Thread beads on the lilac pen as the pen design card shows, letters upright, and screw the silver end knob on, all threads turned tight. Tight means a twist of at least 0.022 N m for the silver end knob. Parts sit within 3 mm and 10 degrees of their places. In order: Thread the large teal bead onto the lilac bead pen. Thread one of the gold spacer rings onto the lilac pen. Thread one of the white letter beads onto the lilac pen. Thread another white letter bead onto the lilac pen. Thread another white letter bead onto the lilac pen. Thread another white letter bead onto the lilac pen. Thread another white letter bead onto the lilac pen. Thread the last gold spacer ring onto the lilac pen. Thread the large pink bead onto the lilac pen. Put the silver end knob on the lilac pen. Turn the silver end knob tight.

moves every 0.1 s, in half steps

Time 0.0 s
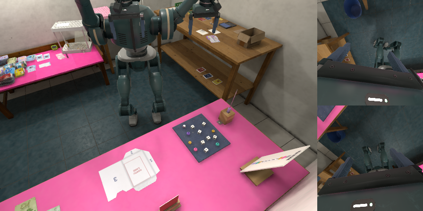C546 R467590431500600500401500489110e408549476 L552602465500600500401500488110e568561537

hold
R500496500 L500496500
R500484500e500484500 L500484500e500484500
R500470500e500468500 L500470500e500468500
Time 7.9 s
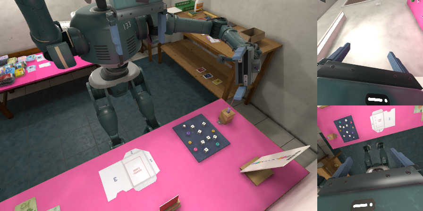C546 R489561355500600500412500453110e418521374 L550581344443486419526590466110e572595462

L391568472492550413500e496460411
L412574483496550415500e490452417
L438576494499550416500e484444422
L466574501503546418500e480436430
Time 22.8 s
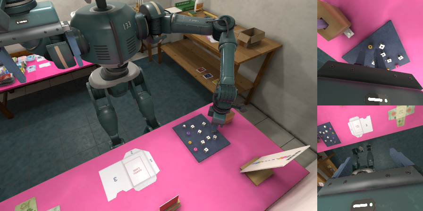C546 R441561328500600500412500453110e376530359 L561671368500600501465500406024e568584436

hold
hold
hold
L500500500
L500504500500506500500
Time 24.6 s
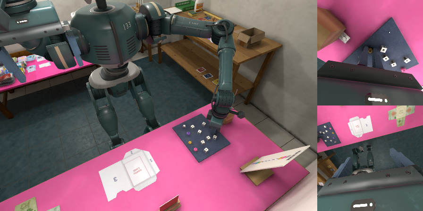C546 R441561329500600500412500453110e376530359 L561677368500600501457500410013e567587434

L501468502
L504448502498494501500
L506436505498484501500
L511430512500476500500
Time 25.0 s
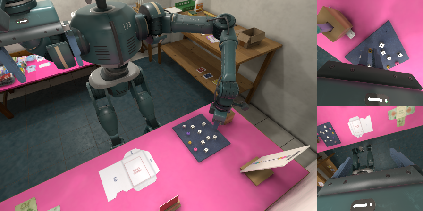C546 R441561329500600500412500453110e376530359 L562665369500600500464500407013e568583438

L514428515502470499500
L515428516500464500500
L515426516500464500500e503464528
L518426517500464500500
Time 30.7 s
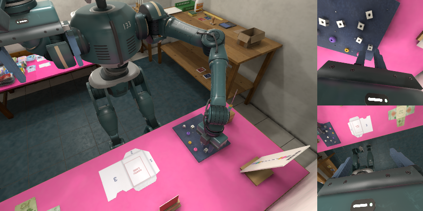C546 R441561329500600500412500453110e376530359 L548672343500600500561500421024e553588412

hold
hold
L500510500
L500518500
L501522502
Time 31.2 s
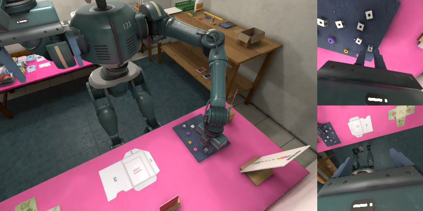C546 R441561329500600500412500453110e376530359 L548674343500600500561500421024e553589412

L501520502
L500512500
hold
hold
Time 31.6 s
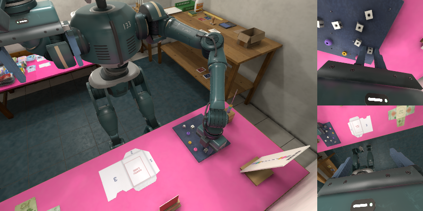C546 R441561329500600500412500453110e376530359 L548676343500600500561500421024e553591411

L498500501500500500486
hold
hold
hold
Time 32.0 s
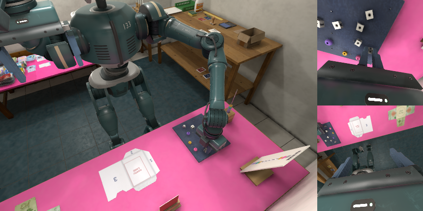C546 R441561329500600500412500453110e376530359 L548676343500600500561500421013e553591411

L500496500
L500480500500500500496
L502460503
L511444514
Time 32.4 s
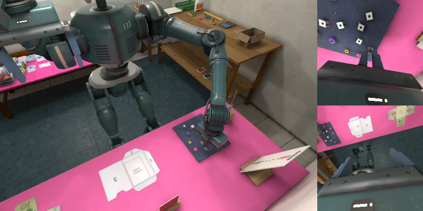C546 R441561328500600500412500453110e376530359 L549672343500600500561499421013e554588412

L522436529501502502500e526456535
L532430543501504502500e532450546
R500500500 L538428554501506502500
L540426557500506500500
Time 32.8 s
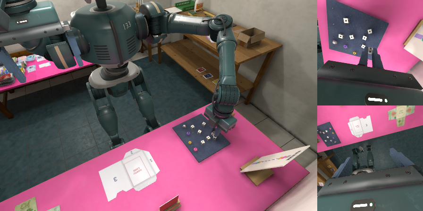C546 R441561329500600500412500453110e376530359 L556655353500600499558500419013e561578423

L540426557500506500500
L540426557503506500500
L542426556503506500500
L542426556
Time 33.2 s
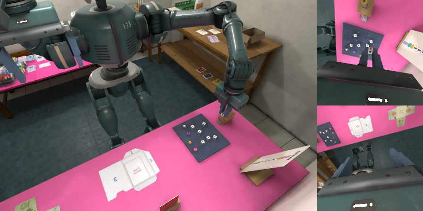C546 R441561328500600500412500453110e376530359 L565639365500600500554500416013e567571437

L542426559500504500500
L543428560500506500500
L543434560500506500500e507480560
L542450559503506500500
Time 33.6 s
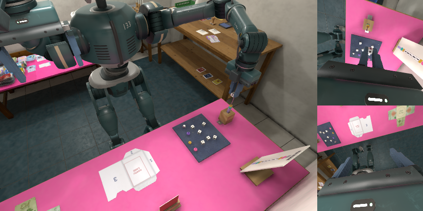C546 R441561329500600500412500453110e376530359 L574624378500600499551499414013e569567452

L539466556
L534484545500502500500
L524494532500502500500
L512498516
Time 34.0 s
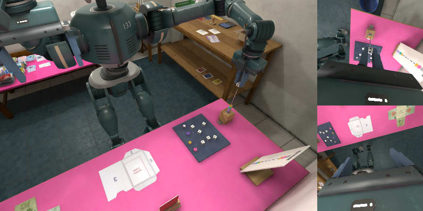C546 R441561329500600500412500453110e376530359 L581621387500600500549500413013e570567461

hold
hold
hold
L503514500
L504526502
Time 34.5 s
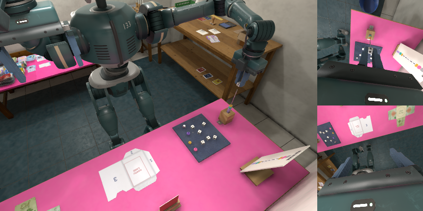C546 R441561329500600500412500453110e376530359 L581622387500600500549500413013e570568461

L502528503
L501524502
L500522500
L499524498
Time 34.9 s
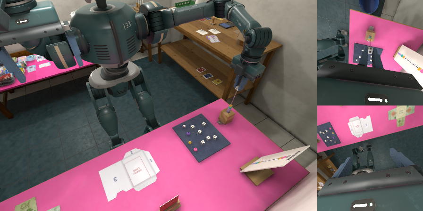C546 R441561329500600500412500453110e376530359 L581627388500600500549500413013e571570462

L499536498
L500550500
L500562500
L500566500e502514493
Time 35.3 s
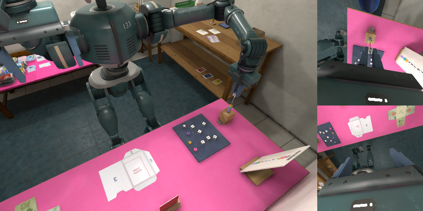C546 R441561329500600500412500453110e376530359 L581637387500600500549500413013e572573461

L500562500
L499548498
L500526500
hold
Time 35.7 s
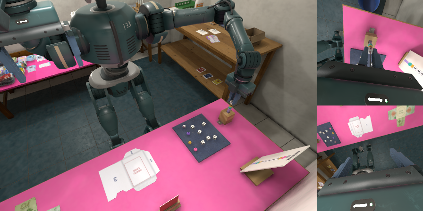C546 R441561328500600500412500453110e376530359 L581648387500600500549500413013e572575460

L500500500
hold
L500500500500500500511
hold
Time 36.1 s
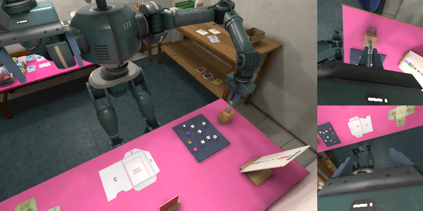C546 R441561328500600500412500453110e376530359 L581648387500600500549500413015e572575460

hold
hold
L498498497
L483494490
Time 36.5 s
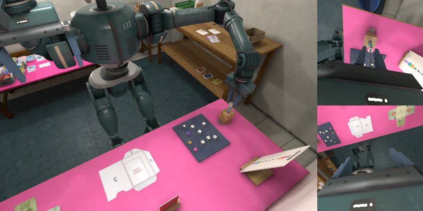C546 R441561329500600500412500453110e376530359 L581648387500600500549500413024e572575460

L468488481
L458486471
L458490467
L467496472
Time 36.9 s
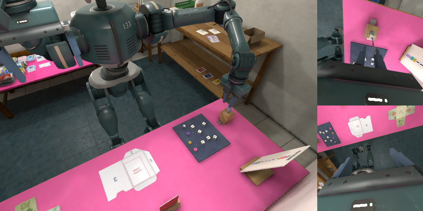C546 R441561329500600500412500453110e376530359 L573645382500600500549500413024e571574455

L479500478
L480512477500502500500
L476524468e493498460
L468542457
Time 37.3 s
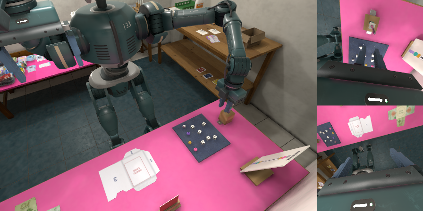C546 R441561329500600500412500453110e376530359 L568648376500600500549500413024e570573449

L459554448499502498500
L455564444
L455564444
L460562447500502500500
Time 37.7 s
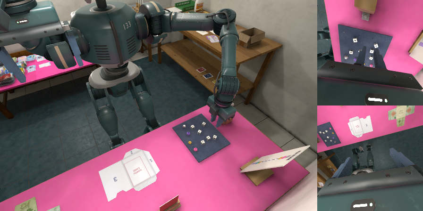C546 R441561328500600500412500453110e376530359 L559661365500600500548500412024e567578434

L466558455
L477548472
L489536488
L498518497
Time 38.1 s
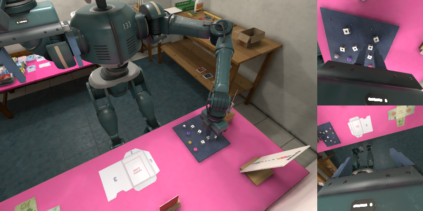C546 R441561328500600500412500453110e376530359 L553671358500600501547500412024e563584425

hold
hold
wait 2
L500510500
L500520500
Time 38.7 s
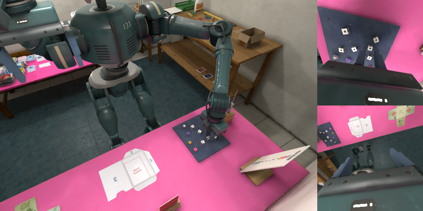C546 R441561329500600500412500453110e376530359 L553672358500600500547500412024e563585425

L500522500
L502518499
L500510500
L500504500
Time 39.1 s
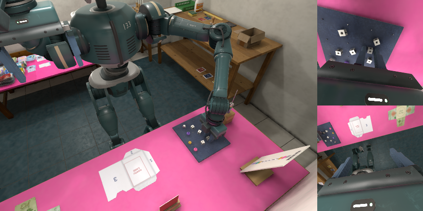C546 R441561329500600500412500453110e376530359 L553676358500600500547500412024e562587424

L500500500
hold
L500500500498500501486
hold
hold
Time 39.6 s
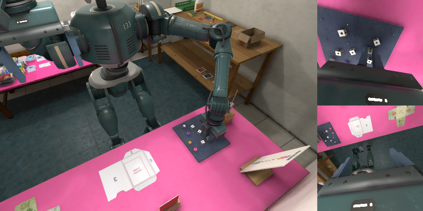C546 R441561329500600500412500453110e376530359 L553676358500600500547500412013e562587425

hold
L500496500
L501478502
L502458503500500500496e504470509
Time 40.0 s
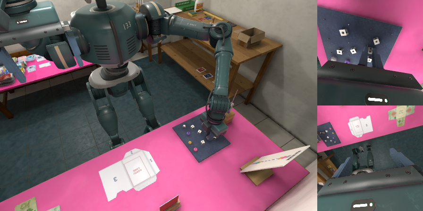C546 R441561328500600500412500453110e376530359 L554673358500600500547500412013e563586425

L508442511
L520432520
L528422531
L536414538
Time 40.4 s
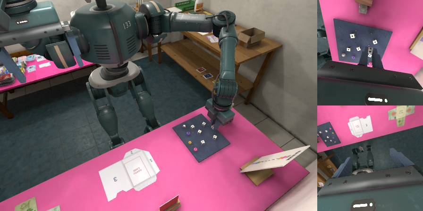C546 R441561328500600500412500453110e376529359 L558658363500600499547499412013e566578432

L538412541502498499500
L537414542
L537414542501498502500
L538414541
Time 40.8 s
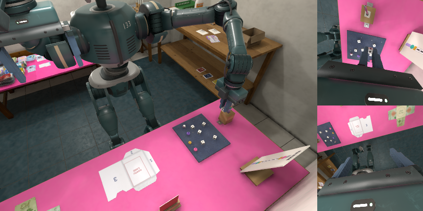C546 R441561328500600500412500453110e376529359 L567638372500600499548500412013e569571445

L540414543e502468549
L541420544e500474547
L543434548502498499500
L545456546
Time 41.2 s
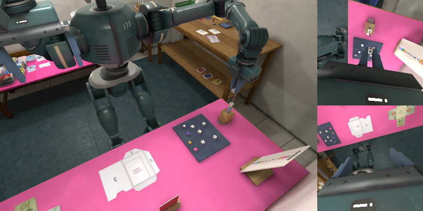C546 R441561329500600500412500453110e376530359 L576623382500600500549500413013e570567456

L539478538
L527492530
L514498515
L504500505
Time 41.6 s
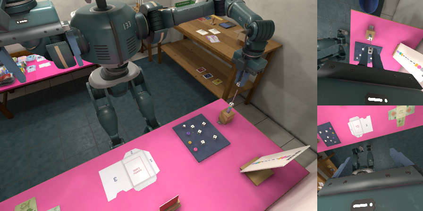C546 R441561329500600500412500453110e376530359 L581621387500600500549500413013e570567462

hold
hold
L502514499
L503526498
L502528499
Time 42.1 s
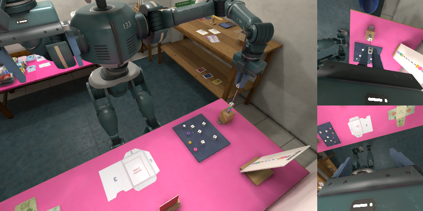C546 R441561329500600500412500453110e376530359 L581623387500600500549500413013e571568461

L502524499
L500520500
L500522500
L500536500
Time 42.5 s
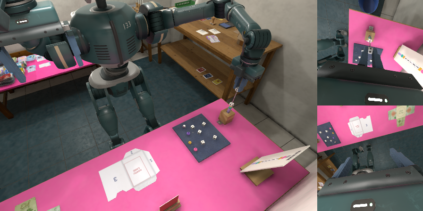C546 R441561329500600500412500453110e376530359 L581628387500600500549500413013e571570461

L500550500
L498562501e503516498
L500566503e502512496
L501560502
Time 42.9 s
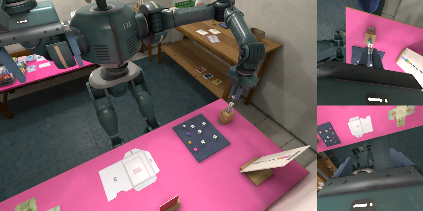C546 R441561329500600500412500453110e376530359 L581641387500600500549500413013e572573461

L500548500
L500526500
L500508500
hold
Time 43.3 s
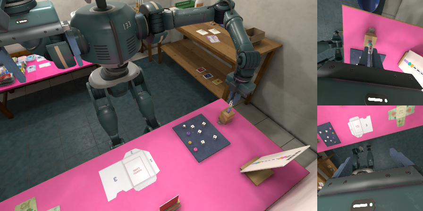C546 R441561329500600500412500453110e376530359 L581647387500600500549500413013e572575460

hold
L501502502500500500511
hold
hold
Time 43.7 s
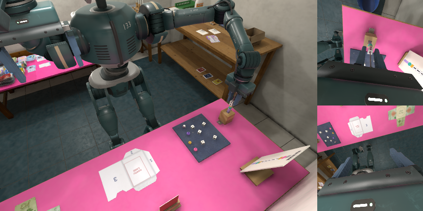C546 R441561329500600500412500453110e376530359 L581648387500600500549500413024e572575460

hold
L496498498
L482494489
L463488478
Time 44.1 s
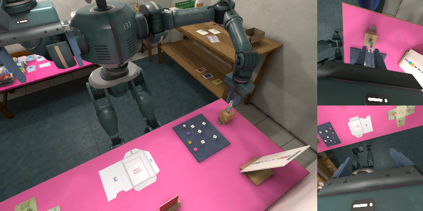C546 R441561329500600500412500453110e376530359 L579647386500600500549500413024e572575459

L453488468500502500500
L455490464500504500500
L466496471
L476502478500504500500
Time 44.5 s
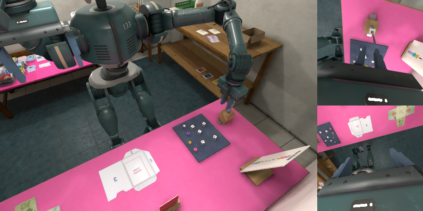C546 R441561328500600500412500453110e376530359 L570645379500600500547500412024e571573453

L473514470498506501500
L465526456498510501500
L454542445500512500500e486508435
L446554438500512500500e480514420
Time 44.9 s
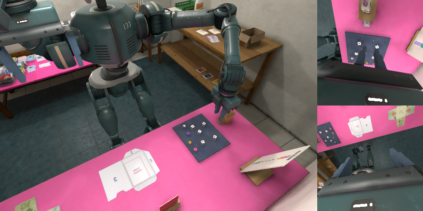C546 R441561329500600500412500453110e376530359 L561652369500600500540500408024e569574443

L442560436500514500500e476520421
L444560435500514500500
L446558438500512500500
L452556446500512500500
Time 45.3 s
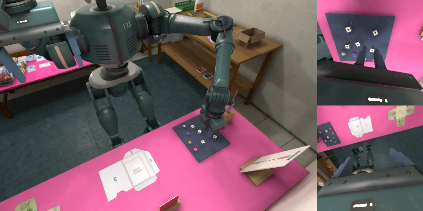C546 R441561328500600500412500453110e376530359 L549665356500600501531501405024e563580425

L469548466
L485538484497504500500
L496520495
hold
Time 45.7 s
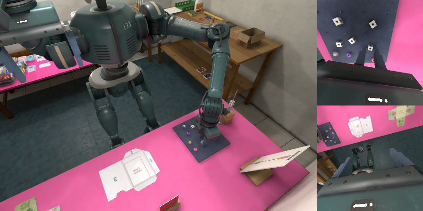C546 R441561329500600500412500453110e376530359 L546672352500600500529500404024e559585420

hold
hold
L502500499
L502506499
L500514500
